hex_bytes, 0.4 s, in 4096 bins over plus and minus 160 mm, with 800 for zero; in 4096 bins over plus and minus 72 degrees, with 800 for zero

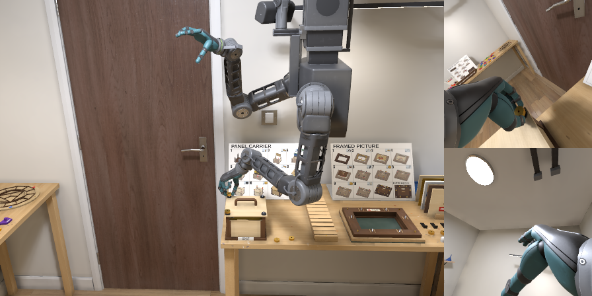R -125 158 1530, -61 34 -71, -48 -88 -1, 96, tips 15 -12 123, 21 106 124, 4 106 125, -13 107 122. L 11 843 1659, -1 100 0, 98 1 -21, 16, tips 15 -32 124, 24 -64 125, 6 -63 125, -10 -43 56. Base. Camera 992, -1 35 94, 100 3 0

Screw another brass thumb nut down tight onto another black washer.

8008008008008008000008008008008008008008008008008008008007F980D8127FF809D22FE080A7A87E37F68237F67FD8337F7800800800800800800
